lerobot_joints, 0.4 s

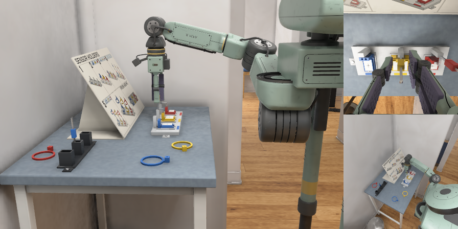R joints 94 108 -76 86 -73 104 -5, 579 -403 103, 1 -1 -100, 1 -100 1, 30. Torso joints 575. Base. Camera 420 823 369, 8 -96 -26, -100 -8 -2
{"j1.pos": 94.3, "j2.pos": 107.7, "j3.pos": -76.4, "j4.pos": 85.8, "j5.pos": -73.1, "j6.pos": 103.8, "j7.pos": -4.8, "grip.pos": 25, "t1.pos": 574.6, "forward.pos": 0.0, "left.pos": 0.0, "turn_left.pos": 0.0}

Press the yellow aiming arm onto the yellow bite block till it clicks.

{"j1.pos": 92.1, "j2.pos": 110.6, "j3.pos": -75.0, "j4.pos": 80.9, "j5.pos": -71.5, "j6.pos": 106.7, "j7.pos": -6.1, "grip.pos": 25, "t1.pos": 574.7, "forward.pos": 0.0, "left.pos": 0.0, "turn_left.pos": 0.0}
